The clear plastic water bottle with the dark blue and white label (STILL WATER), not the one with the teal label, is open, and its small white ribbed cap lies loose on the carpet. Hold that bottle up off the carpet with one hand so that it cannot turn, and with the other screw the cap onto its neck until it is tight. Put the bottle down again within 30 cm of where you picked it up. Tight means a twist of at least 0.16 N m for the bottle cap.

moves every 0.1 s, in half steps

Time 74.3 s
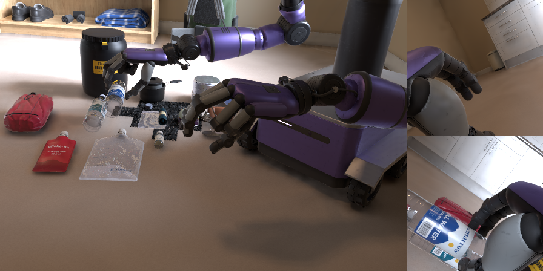C527 R428647640449585490415448491060t526543717i541629719m511629718r482575598l461573589e608582686 L510612477434575489567564537088t526475718i541361720m511361720r483430615l463431604e700597509

R515444413497490508500e503504488 L482472503505498492500
R517446407495490508500e498502494 L466444503507498486500
R517444403495490510500e494502502 L457426507509500483500e413494429
R517446405495488510500e490504503 L457428509509502481500e407488405
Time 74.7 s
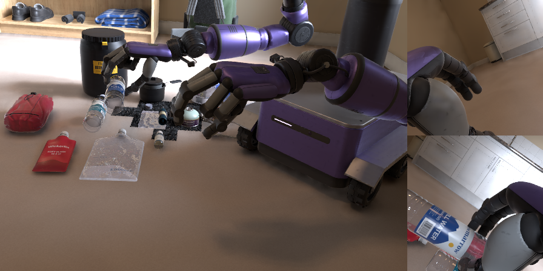C527 R431635620445582486419443487060t526543717i541629719m511629718r482575598l461573589e610583683 L503602478442581493572555542088t526475718i541361720m511361720r483430615l463431604e689597502

R517448405495488508500e483504507 L458432505507502483500e402484414
R517444403493488508500e479506506 L458430503507502484500e398480438
R517444405495488508500e473508506 L457430507509502485500e393476456
R517446405495488508500e474510500 L457430507509502483500e388472465
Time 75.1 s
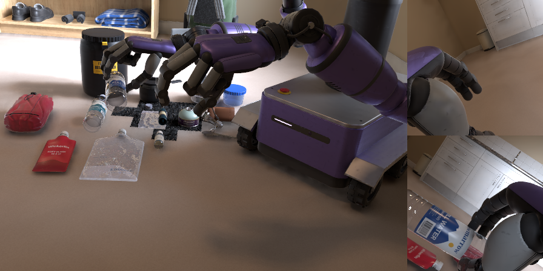C527 R434623599441578481424438482060t526543717i541629719m511629718r482575598l461573589e610584681 L494588479453588499578543545088t526475718i541361720m511361720r483430615l463431604e668594490

R517444403493488508500e468512500 L458430505507502483500
R517446403495486508500e464512501 L458432505507502484500
R517446405495486508500e465514491 L457436509509500485500e398450448
R517446405493488508500e467518479 L455440511507500484500e404436417
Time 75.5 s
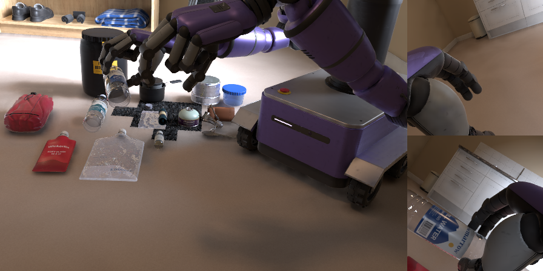C527 R437613580438575476428434478060t526543717i541629719m511629718r482575598l461573589e606586677 L487577481463593505583531547088t526475718i541361720m511361720r483430615l463431604e644585483

R517444405493488508500e466518477 L455448511505500486500e413428407
R517444405495488508500e446518496 L455456513507502486500e422424414
R517444405495486508500e420518518 L453464514509502489500e429426432
R517448407495486508500e402518529 L450470518509502489500e434430451
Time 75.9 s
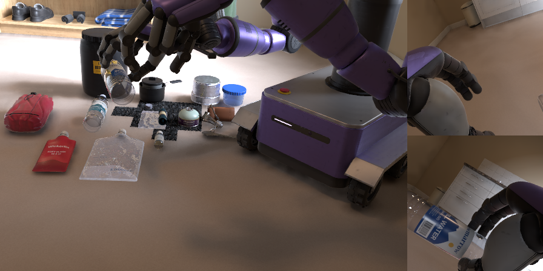C527 R441599557435570469435429475060t526543717i541629719m511629718r482575598l461573589e599590673 L476568485475596511586517549088t526475718i541361720m511361720r483430615l463431604e625568466

R517446407495488508500e383516531 L450478522507502490500e439436463
R517444405495488508500e367514530 L452482524507500492500e446438470
R517444405495486508500e354508525 L452486524507500492500e450438476
R515446407495484508500e359506509 L450488524506500494500e451438482
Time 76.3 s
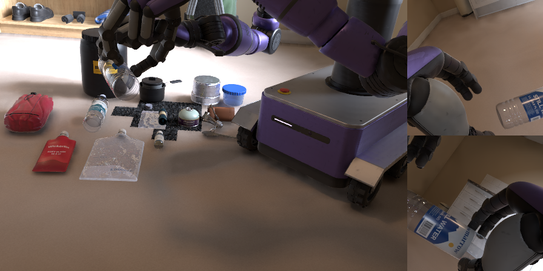C527 R445587536433565464441424473060t526543717i541629719m511629718r482575598l461573589e576593676 L466565490484598515587506549088t526475718i541361720m511361720r483430615l463431604e611553460

R515448407495484508500e379506485 L448488524506500494500e451438486
R515452413498486506500e410508465 L454490523506500494500e457444491
R510468445 L473492514e478468494
R504484480498492500500 L492494505
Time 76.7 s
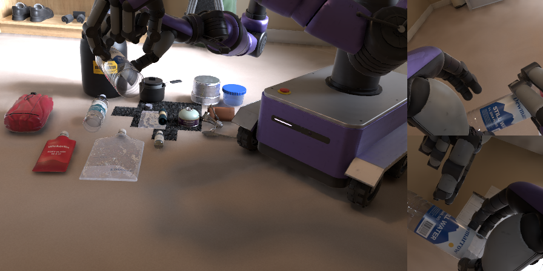C527 R447579521432562461446422470060t526543717i541629719m511629718r482575598l461573589e561595670 L458563494491598518587499549088t526475718i541361720m511361720r483430615l463431604e600539458

hold
hold
hold
Rm499487497r500501499
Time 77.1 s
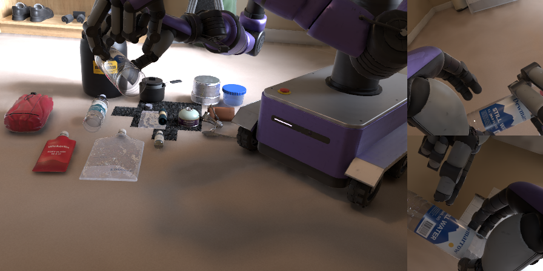C527 R447579521434562458446421469060t526543717i541629719m511629718r482575598l461573589e559594672 L458563494488597519587502549088t526475718i541361720m511361720r483430615l463431604e602540457

hold
R502496502
hold
hold
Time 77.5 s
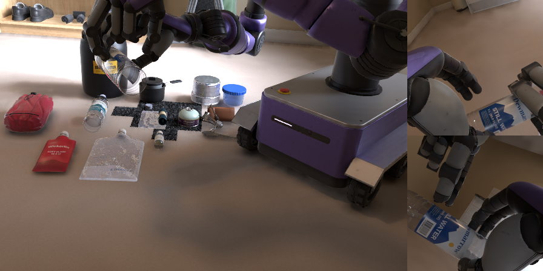C527 R447578521434562458446421469060t526543717i541629719m511629719r482575598l461573589e559594672 L458563494487597519587502549088t526475718i541361720m511361720r483430615l463431604e602541457

L500498500
hold
R500498500 L500510504e501496492
L497532510e506486474
L495550512e508482469
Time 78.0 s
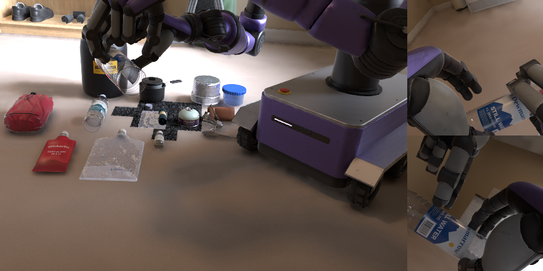C527 R447579521434562458446421469060t526543717i541629719m511629719r482575598l461573589e559594672 L458567495488598518587502549088t526475718i541361720m511361720r483430615l463431604e602539455

L495550512e508484473
L495540508e506484476
L496534506e504482476
L500522504e503486482
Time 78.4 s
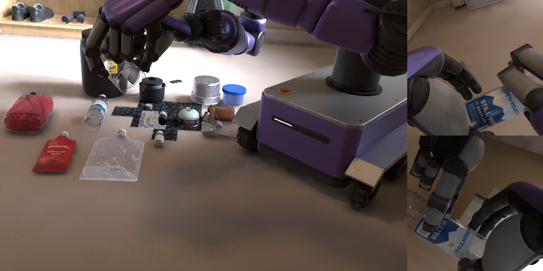C527 R447579521434562458446421469060t526543717i541629719m511629719r482575598l461573589e559594672 L456576497488598518587502549088t526475718i541361720m511361720r483430615l463431604e603534449

L502508502e503496492
hold
hold
hold
Lt500495500i500505500m500506500
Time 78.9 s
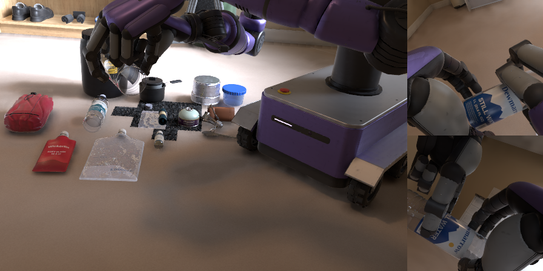C527 R447579521434562458446421469060t526543717i541629719m511629719r482575598l461573589e559594672 L456578497487597519587502549088t526475718i541361720m511361720r483430615l463431604e603533447

hold
Lt500495500i500505500m500506500
Lt500496500i500505500m500506500
Lt500496500i500505500m500506500
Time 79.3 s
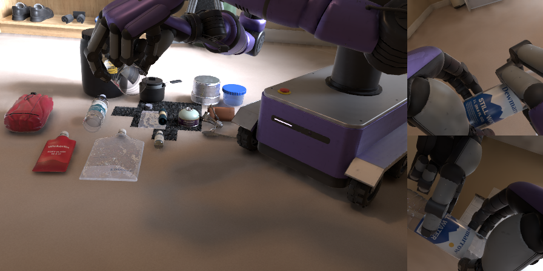C527 R447579521434562458446421469060t526543717i541629719m511629719r482575598l461573589e559594672 L456578497487597519587502549076t527470718i541367720m511368720r483430615l463431604e603533447

Lt500496500i500505500m500500499
Lt500496500i500505500
Lt500496500i500501500
Lt500496500
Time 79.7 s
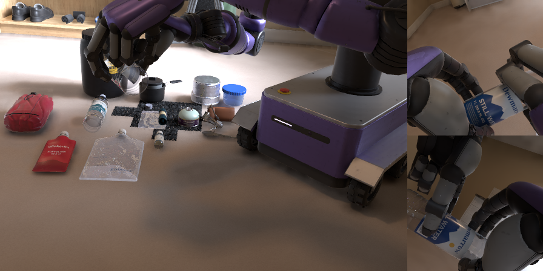C527 R447579521434562458446421469060t526543717i541629719m511629719r482575598l461573589e559594672 L456578497487597519587502549069t527465718i541371720m511369719r483430615l463431604e603533447

Lt499500500i500502500
Lt500489498i500508499m500505499r500500498l500500498
Lt501477495i499514497m500511497r500500495l501500495
Lt503468492i498518496m500515496r500500495
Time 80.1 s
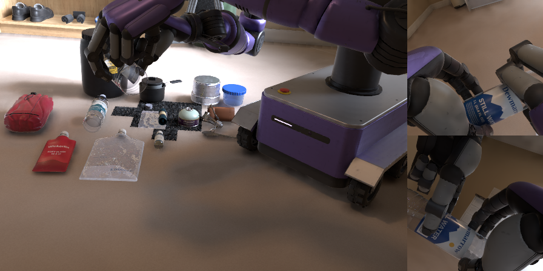C527 R447579521434562458446421469060t526543717i541629719m511629719r482575598l461573589e559594672 L456578497487597519587502549064t526462717i542372720m511371718r483430613l463431602e603533448

Lt503470493i498518496m500513497r500500495l501499496
Lt503470493i498519496m499514497r500499495l501499496
Lr500499495l501499496
Lr500499495l501499496
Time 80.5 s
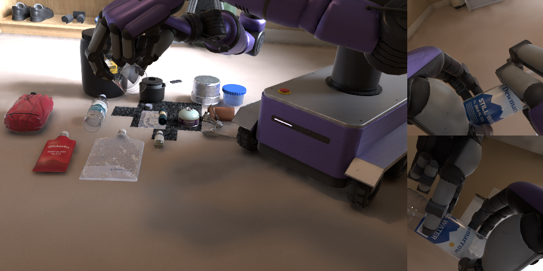C527 R447579521434562458446421469059t526544717i541629719m511629719r482575598l461573589e559594672 L456578497487597519587502549061t526461717i541374719m510373718r483429606l463430596e603533448

Lt503470493m500512497r499499495l500499496
hold
Rt501514497i500493499m500493498 Lr499499496l500499496
Rt500499500i500499500m500499500
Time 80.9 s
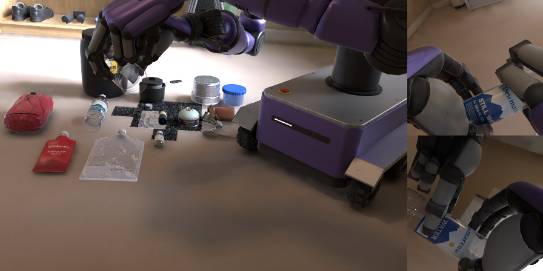C527 R447579521434562458446421469060t526543717i541629719m511629719r482575598l461573589e559594672 L456578497487597519587502549060t526461717i541374719m511373718r483429601l462428591e603533448

Rt500499500i500502500m500502500 Lr500498497l500499497
Rt500498500i500503500m500503500
Rt500498500i500504500m500504500 Lr499497499l500499499
Rt500491500i500505500m500505500r500499503l500499503
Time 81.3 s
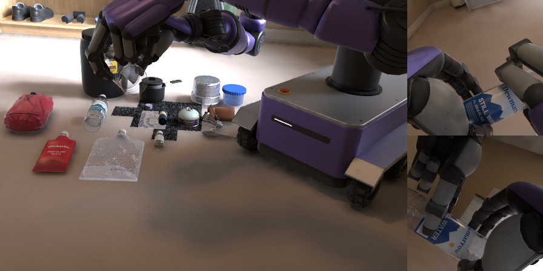C527 R447579521434562458446421470067t526540717i541633719m511633719r482575598l461573589e559594672 L456578497487597519587502549060t526461717i541374719m511373718r482426598l461427589e603533448

Rt500490500r500500506l502495505 Lr499497499
Ri500501500m500501500r500498506l501498507
Rt500497501i500498500m500498500r500496511l502498510
Rr500497509l501499508
